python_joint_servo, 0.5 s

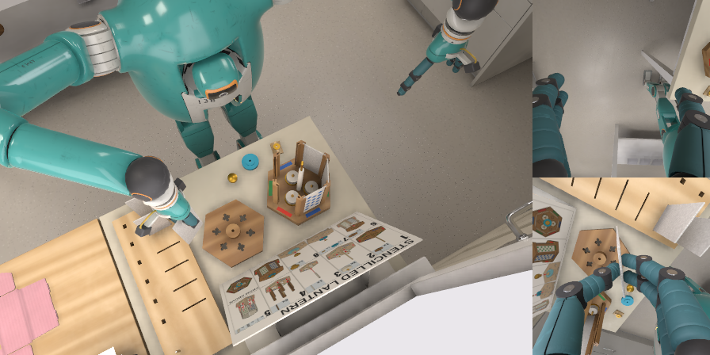R joints 132 73 -114 109 -62 73 22, 432 -227 1062, 1 1 -100, -88 -48 -1, 0, tips 0 -8 145, 12 7 147, -12 8 146. L joints 92 96 -65 97 -73 101 -65, 416 433 1107, 0 0 -100, 0 -100 0, 126, tips 0 75 145, 12 -74 147, -12 -74 147. Torso joints 476. Base. Camera 733 -149 1885, -33 15 -93, 47 88 -3
right.servo_j([2.296, 1.270, -1.993, 1.906, -1.085, 1.277, 0.378])
right.gripper.move(0.000)
right.move_thumb(0.000, -0.008, 0.145)
right.move_index(0.012, 0.007, 0.147)
right.move_middle(-0.012, 0.008, 0.146)
left.servo_j([1.604, 1.674, -1.138, 1.695, -1.281, 1.762, -1.135])
left.gripper.move(0.126)
left.move_thumb(0.000, 0.075, 0.145)
left.move_index(0.012, -0.074, 0.147)
left.move_middle(-0.012, -0.074, 0.147)
torso.move(0.476)
base.move(0.000, 0.000, 0.000)

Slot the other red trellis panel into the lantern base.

right.servo_j([2.283, 0.955, -1.772, 1.650, -0.992, 1.443, -0.313])
right.gripper.move(0.001)
right.move_thumb(0.000, 0.001, 0.141)
right.move_index(0.012, 0.000, 0.143)
right.move_middle(-0.012, 0.002, 0.144)
left.servo_j([1.607, 1.678, -1.135, 1.697, -1.279, 1.763, -1.136])
torso.move(0.475)
